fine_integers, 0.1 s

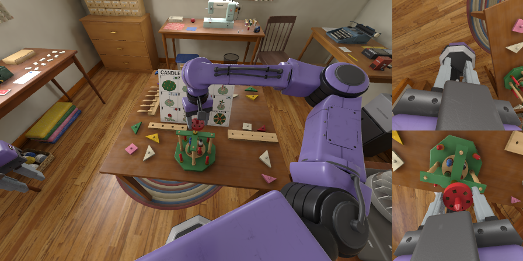R 453 -174 1005, 0 0 -100, -9 -100 0, 54. L 403 330 1049, 0 0 -100, 50 -87 0, 27. Base. Camera 120 -28 1426, 56 -24 -79, -39 -92 0
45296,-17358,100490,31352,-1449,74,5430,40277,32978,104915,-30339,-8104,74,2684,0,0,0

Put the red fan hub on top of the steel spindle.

45561,-16663,100521,31410,-1456,127,4540,40249,32934,104948,-30327,-8103,65,2684,-6,5,4
